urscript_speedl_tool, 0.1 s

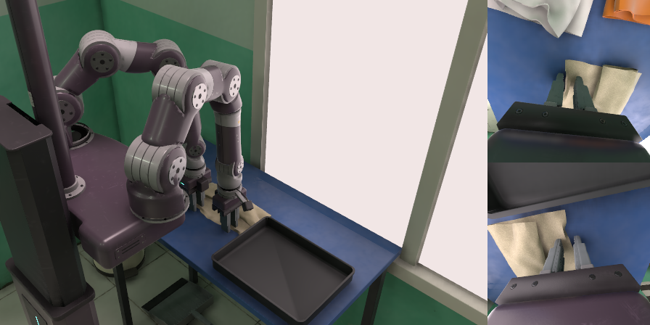R -28 1027 1135, 0 100 0, -68 0 -73, 23. L -134 1027 1231, 0 100 0, 68 0 73, 22. Base. Camera 1041, 1 58 82, 100 -1 0

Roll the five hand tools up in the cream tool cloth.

speedl(in_tool([-0.001, 0.002, 0.007, 0.00, 0.00, 0.00]), a=5) # right
rq_move(194) # right
speedl(in_tool([0.000, 0.001, 0.004, 0.00, 0.00, 0.00]), a=5) # left
rq_move(195) # left
set_base([0.000, 0.000, 0.00])
